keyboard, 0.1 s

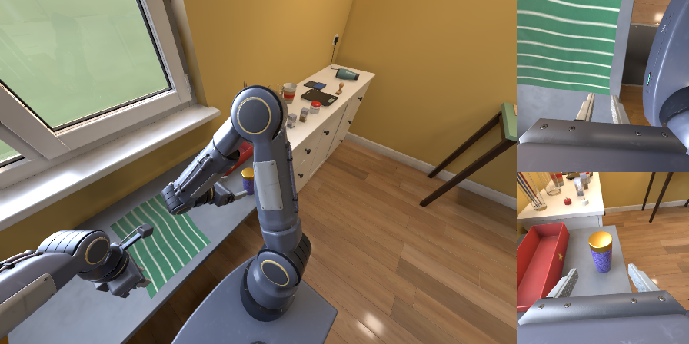R -91 521 388, 54 58 61, 75 -1 -66, 94. L -314 537 95, 0 100 0, 75 0 -66, 30. Base. Camera 637, 0 75 66, 100 0 0

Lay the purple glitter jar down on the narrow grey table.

R> d7 f7 w7
